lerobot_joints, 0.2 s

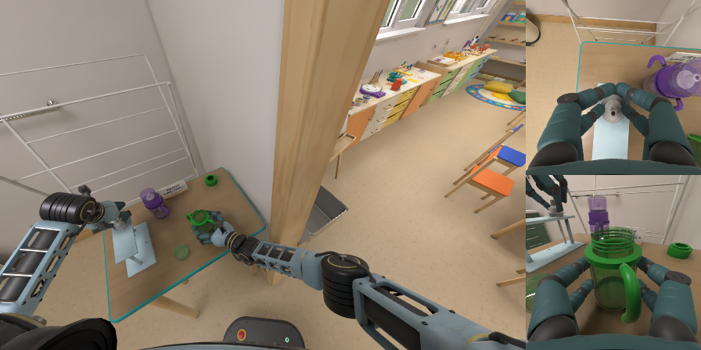R joints 38 -11 -98 41 -120 -26 -100, 439 262 48, 44 89 -14, 89 -45 0, 55, tips 19 -36 131, 19 36 131, -19 36 131, -19 -36 131. L joints -25 42 28 116 -150 80 -50, 392 530 134, 36 32 -88, 67 -74 0, 0, tips 19 10 127, 19 -4 125, -19 -19 130, -19 19 130. Torso joints 841. Base. Camera 132 10 680, 67 5 -74, 8 -100 0
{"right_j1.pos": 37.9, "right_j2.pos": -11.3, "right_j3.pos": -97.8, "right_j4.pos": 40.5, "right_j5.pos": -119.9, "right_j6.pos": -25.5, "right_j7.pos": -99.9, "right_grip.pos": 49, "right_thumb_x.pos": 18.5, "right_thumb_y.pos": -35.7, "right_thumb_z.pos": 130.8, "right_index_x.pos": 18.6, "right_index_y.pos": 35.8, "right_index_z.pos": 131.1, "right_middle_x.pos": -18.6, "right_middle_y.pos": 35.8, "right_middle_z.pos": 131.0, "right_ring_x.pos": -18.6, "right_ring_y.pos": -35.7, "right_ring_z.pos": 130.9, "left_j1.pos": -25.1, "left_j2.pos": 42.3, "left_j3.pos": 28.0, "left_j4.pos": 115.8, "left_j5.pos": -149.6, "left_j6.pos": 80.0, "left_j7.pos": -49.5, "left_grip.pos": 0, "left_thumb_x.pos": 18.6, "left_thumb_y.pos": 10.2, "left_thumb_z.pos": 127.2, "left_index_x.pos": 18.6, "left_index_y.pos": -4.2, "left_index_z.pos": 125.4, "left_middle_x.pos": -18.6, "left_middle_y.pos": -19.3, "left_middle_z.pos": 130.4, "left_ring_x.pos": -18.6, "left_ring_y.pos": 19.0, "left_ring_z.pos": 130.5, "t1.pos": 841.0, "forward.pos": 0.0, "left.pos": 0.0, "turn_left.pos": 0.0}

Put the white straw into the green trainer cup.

{"right_j1.pos": 37.9, "right_j2.pos": -11.3, "right_j3.pos": -97.8, "right_j4.pos": 40.5, "right_j5.pos": -119.9, "right_j6.pos": -25.5, "right_j7.pos": -100.0, "right_grip.pos": 36, "right_thumb_x.pos": 18.6, "right_thumb_y.pos": -23.9, "right_thumb_z.pos": 129.4, "right_index_x.pos": 18.6, "right_index_y.pos": 15.5, "right_index_z.pos": 127.3, "right_middle_x.pos": -18.6, "right_middle_y.pos": 16.1, "right_middle_z.pos": 127.3, "right_ring_x.pos": -18.6, "right_ring_y.pos": -16.1, "right_ring_z.pos": 127.3, "left_j1.pos": -25.1, "left_j2.pos": 42.4, "left_j3.pos": 28.3, "left_j4.pos": 116.1, "left_j5.pos": -149.3, "left_j6.pos": 80.5, "left_j7.pos": -49.5, "left_grip.pos": 0, "left_thumb_x.pos": 18.6, "left_thumb_y.pos": 9.4, "left_thumb_z.pos": 126.9, "left_index_x.pos": 18.6, "left_index_y.pos": -3.2, "left_index_z.pos": 125.0, "left_middle_x.pos": -18.6, "left_middle_y.pos": -2.6, "left_middle_z.pos": 124.2, "left_ring_x.pos": -18.6, "left_ring_y.pos": 2.4, "left_ring_z.pos": 124.2, "t1.pos": 841.1, "forward.pos": -0.3, "left.pos": 0.0, "turn_left.pos": 0.0}
